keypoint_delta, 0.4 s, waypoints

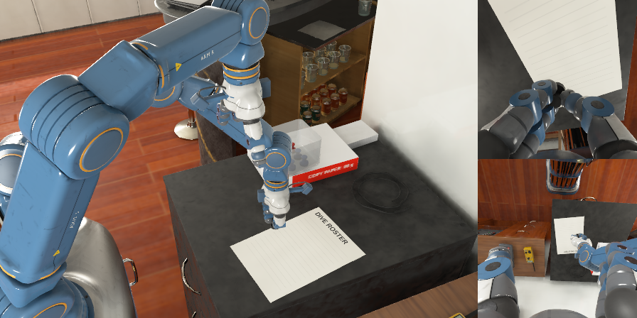R -11 513 714, 0 100 0, -36 0 93, 115, tips 0 -72 116, 15 70 117, -15 70 117. L 60 905 886, 0 100 0, 18 0 -98, 1, tips 0 14 116, 16 -10 120, -16 -10 120. Camera 1019, -2 62 78, 100 4 0

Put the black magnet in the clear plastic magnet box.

R500494500 L500494500500499505501499496t500496498i497503499m503502499
